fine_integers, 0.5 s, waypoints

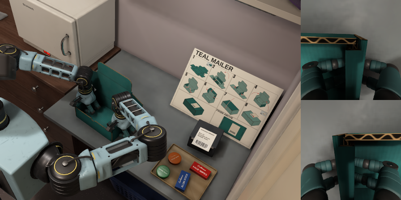R 476 -124 -8, 0 0 -100, 6 100 0, 4, tips 19 -12 108, 19 9 105, -19 9 105, -19 -12 108. L 487 83 -8, 0 0 -100, 4 100 0, 5, tips 19 11 107, 19 -10 105, -19 -10 105, -19 11 108. Base. Camera -192 -603 1139, 59 32 -74, 55 -83 9
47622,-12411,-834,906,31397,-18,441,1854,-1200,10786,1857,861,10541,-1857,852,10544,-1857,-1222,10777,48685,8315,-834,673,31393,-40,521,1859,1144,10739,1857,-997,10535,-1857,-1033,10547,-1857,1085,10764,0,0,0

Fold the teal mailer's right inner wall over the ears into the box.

48326,-16538,-1382,175,31421,-9,0,1854,-811,10487,1857,661,10441,-1857,652,10444,-1857,-537,10327,48231,4047,-1378,-96,31411,-23,0,1859,845,10522,1857,-770,10401,-1857,-792,10398,-1857,508,10347,1,-24,-7
